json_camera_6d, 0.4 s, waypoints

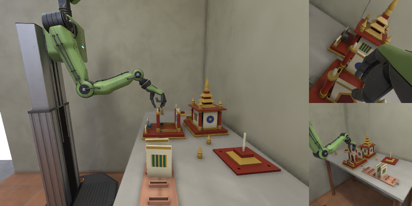R 22 16 860, 7 96 27, 100 -8 1, 23, tips 15 28 124, 24 66 126, 7 66 126, -10 40 66. Base. Camera 354, -3 -98 -19
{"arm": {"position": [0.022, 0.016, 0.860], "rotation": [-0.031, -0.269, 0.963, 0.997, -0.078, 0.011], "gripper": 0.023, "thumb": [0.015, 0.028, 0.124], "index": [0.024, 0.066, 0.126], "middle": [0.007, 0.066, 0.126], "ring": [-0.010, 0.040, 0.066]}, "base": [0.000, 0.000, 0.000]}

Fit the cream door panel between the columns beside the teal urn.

{"arm": {"position": [0.021, 0.015, 0.860], "rotation": [-0.029, -0.266, 0.964, 0.997, -0.078, 0.008], "gripper": 0.005, "thumb": [0.015, 0.037, 0.124], "index": [0.024, 0.056, 0.126], "middle": [0.007, 0.056, 0.126], "ring": [-0.010, 0.040, 0.066]}, "base": [0.000, 0.000, -0.001]}
